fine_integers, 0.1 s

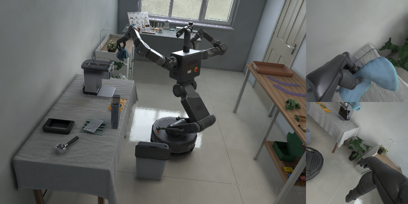R 304 -391 1044, 0 0 -100, 58 82 0, 96, tips 15 -12 123, 21 106 124, 4 106 125, -13 107 122, -28 104 102. L 443 459 1124, 0 0 -100, -70 -71 0, 4, tips 14 -30 125, 22 -49 125, 3 -50 127, -12 -48 122, -27 -88 110. Base. Camera -1279 1688 1887, 60 -60 -53, -66 -74 10
30370,-39079,104415,9486,29918,-20,9600,1500,-1205,12306,2111,10568,12423,396,10635,12531,-1253,10671,12162,-2814,10437,10222,44300,45853,112413,29066,-11890,-49,430,1403,-3038,12479,2162,-4946,12541,317,-4990,12663,-1237,-4762,12162,-2746,-8794,10961,0,0,0

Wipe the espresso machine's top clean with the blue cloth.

30365,-39107,104405,9486,29911,-13,9600,1492,-1200,12307,2112,10562,12425,393,10631,12533,-1256,10666,12164,-2816,10434,10224,43857,47720,117374,29083,-11878,-68,25,2143,-7787,9894,1746,-2315,11062,569,-3373,11750,-1222,-4781,12115,-2773,-8742,11009,-6,10,1
